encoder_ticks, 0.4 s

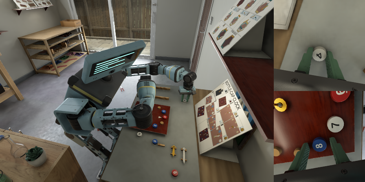R joints 127 -4 -85 99 -84 94 14, 363 105 904, 1 -1 -100, -100 0 -1, 46. L joints 122 29 -84 63 87 -96 -45, 653 245 880, -1 1 -100, -98 -21 1, 29. Torso joints 328. Base. Camera 508 -685 1606, -21 78 -59, 97 24 -3
3498,1999,1075,3174,1087,3119,2204,46,3435,2380,1096,2764,3035,959,1541,29,328,0,0,2048

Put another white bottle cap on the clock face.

3519,2100,1110,3217,1119,3153,2179,46,3459,2381,1110,2787,3045,926,1519,24,328,0,0,2048
